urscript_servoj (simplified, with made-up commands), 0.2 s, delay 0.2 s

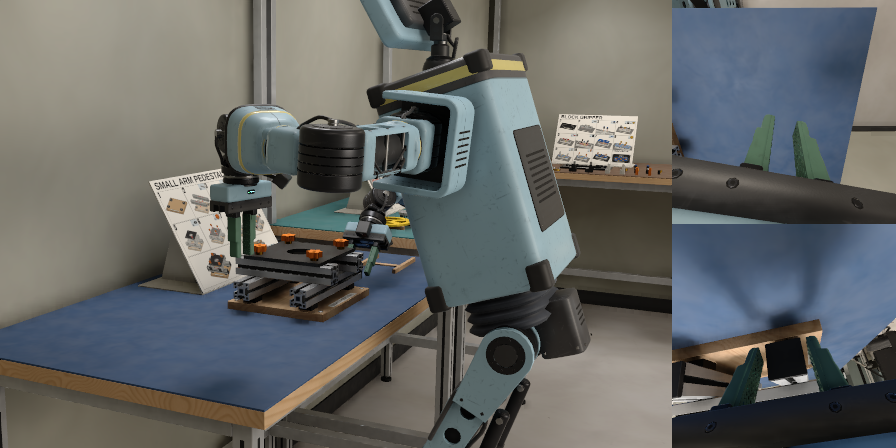R joints 86 68 -105 124 -85 32 130, 327 -171 53, 0 68 -74, -100 0 -1, 48. L joints 114 94 -92 134 92 -93 26, 302 414 212, 0 0 -100, 23 97 0, 22. Torso joints 466. Base. Camera -475 1698 525, 41 -89 -17, -91 -42 1
right: servoj([1.5065, 1.1793, -1.8242, 2.1702, -1.4832, 0.5567, 2.2724])
right: rq_move(144)
left: servoj([1.9935, 1.6481, -1.6064, 2.3354, 1.6077, -1.6199, 0.4537])
left: rq_move(205)
set_torso([0.466])
set_base([0.000, 0.000, 0.0000])

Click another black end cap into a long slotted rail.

right: servoj([1.5202, 1.2117, -1.8103, 2.1865, -1.4497, 0.5812, 2.2472])
